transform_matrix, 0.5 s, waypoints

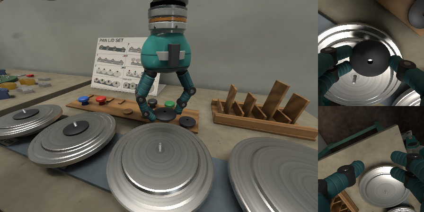R 305 -429 281, 0 0 -100, -94 35 0, 33, tips 0 -17 145, 12 33 146, -12 33 146. L 406 89 99, 1 0 -100, 55 -84 1, 46, tips 0 31 145, 12 -31 146, -12 -32 146. Base. Head 19 29. Camera 193 30 232, 83 29 -49, 33 -94 0
right matrix: -0.349 -0.937 -0.004 0.305 -0.937 0.349 0.002 -0.429 -0.001 0.005 -1.000 0.281; gripper: 0.033; thumb: 0.000 -0.017 0.145; index: 0.012 0.033 0.146; middle: -0.012 0.033 0.146
left matrix: 0.836 0.548 0.013 0.406 0.548 -0.836 -0.003 0.089 0.010 0.009 -1.000 0.099; gripper: 0.046; thumb: 0.000 0.031 0.145; index: 0.012 -0.031 0.146; middle: -0.012 -0.032 0.146
base: 0.000 0.000 0.000
head: 0.336 0.506

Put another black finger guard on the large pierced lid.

right matrix: -0.340 -0.941 -0.002 0.305 -0.941 0.340 -0.002 -0.428 0.003 0.001 -1.000 0.282; gripper: 0.034; index: 0.012 0.033 0.147
left matrix: 0.895 0.446 0.007 0.316 0.446 -0.895 -0.001 0.066 0.006 0.004 -1.000 0.090; gripper: 0.031; thumb: 0.000 0.022 0.143; index: 0.012 -0.024 0.145; middle: -0.012 -0.023 0.145
head: 0.333 0.505
